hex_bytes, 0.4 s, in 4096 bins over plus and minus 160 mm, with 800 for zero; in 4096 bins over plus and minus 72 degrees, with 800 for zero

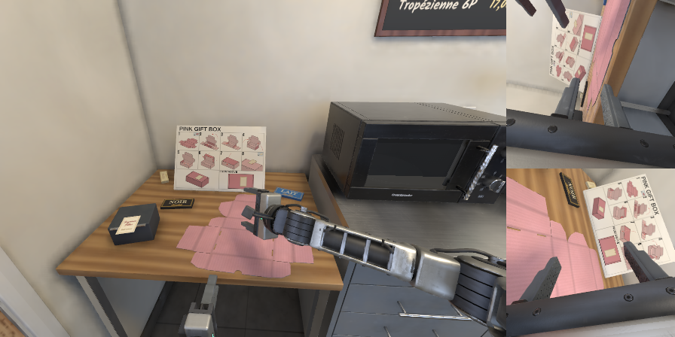R -18 376 489, -55 33 76, 8 -89 45, 90. L -100 496 327, 6 0 100, 0 100 0, 32. Base. Camera 522, 0 45 89, 100 0 0

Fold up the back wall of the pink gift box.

6CC74C8DD853657BAD2E9800800800800800800B67800800800
